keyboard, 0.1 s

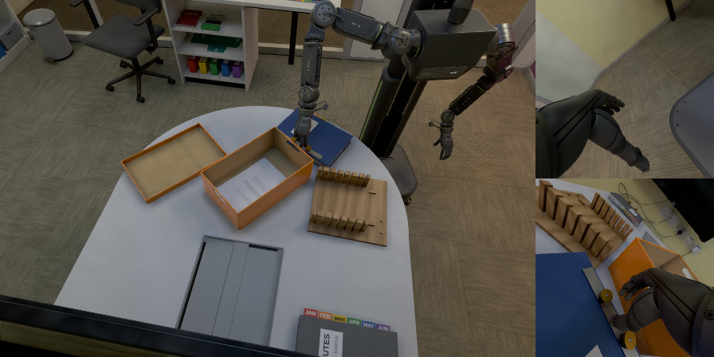R 173 1078 946, 0 100 0, -21 0 -98, 33, tips 13 17 105, 20 62 106, 5 62 105, -8 34 55, -18 33 50. L 970 1412 1174, 0 100 0, -9 0 100, 81, tips 13 10 103, 18 -89 104, 3 -90 105, -11 -90 102, -24 -88 86. Base. Camera 1914, 1 82 57, 100 -1 0

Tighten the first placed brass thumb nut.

R> d2 s2 q4
